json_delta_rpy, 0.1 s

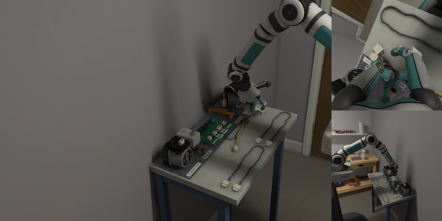R 552 -221 61, -23 -42 -87, 42 77 -48, 39, tips 0 28 100, 27 -8 146, 16 22 108, -16 22 108, -27 -9 147. Base. Camera -16 1241 1010, 52 -68 -52, -82 -56 -9

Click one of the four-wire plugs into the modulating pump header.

{"arm": {"position": {"x": -0.2, "y": -9.7, "z": -4.2}, "rotation": {"roll": 0.7, "pitch": -0.9, "yaw": -0.5}}}
